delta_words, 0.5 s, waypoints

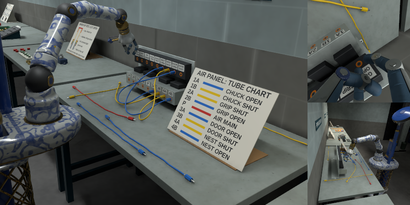R -130 383 1802, 18 89 43, 33 -46 82, 29, tips 0 29 102, 17 9 146, -17 9 147. Base. Camera 609, 1 36 93, 100 -2 0

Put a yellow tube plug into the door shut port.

R left 61 down 66 away 87 tipaway 2 ccw 14 close 1t500500499i500500500m500500499 B500500500
